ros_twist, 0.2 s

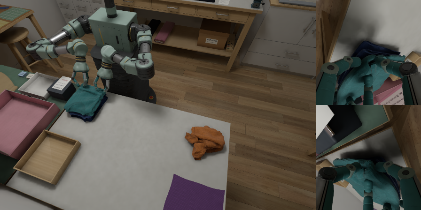R 427 -85 68, 57 9 -82, -45 87 -21, 32, tips 0 -24 146, 21 12 147, -21 12 147. L 429 65 69, 57 -11 -82, 48 85 21, 32, tips 0 24 147, 21 -12 147, -21 -12 147. Base. Camera 983 616 863, -56 -18 -81, -30 95 0

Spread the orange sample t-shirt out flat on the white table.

right_twist: {linear: {x: 0.000, y: 0.000, z: 0.000}, angular: {x: 0.00, y: 0.00, z: 0.00}}
right_gripper: {position: 0.038}
right_thumb: {thumb_x: 0.000, thumb_y: -0.013, thumb_z: 0.000}
right_index: {index_x: 0.013, index_y: 0.009, index_z: 0.000}
right_middle: {middle_x: -0.008, middle_y: 0.009, middle_z: 0.000}
left_twist: {linear: {x: 0.000, y: 0.000, z: 0.000}, angular: {x: 0.00, y: 0.00, z: 0.00}}
left_gripper: {position: 0.037}
left_thumb: {thumb_x: 0.000, thumb_y: 0.014, thumb_z: 0.000}
left_index: {index_x: 0.010, index_y: -0.004, index_z: -0.002}
left_middle: {middle_x: -0.009, middle_y: -0.003, middle_z: -0.003}
cmd_vel: {linear: {x: 0.000, y: 0.000}, angular: {z: 0.00}}
